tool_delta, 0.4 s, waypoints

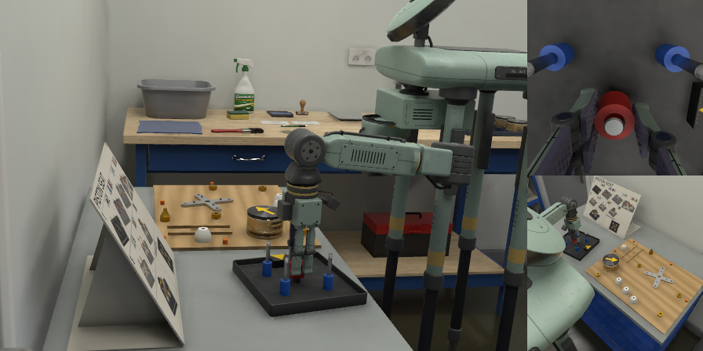R 96 510 1249, 0 100 0, -37 0 93, 30. Base. Camera 1415, 1 25 97, 100 -5 0

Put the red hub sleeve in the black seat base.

R500500514500500500515 B500500500
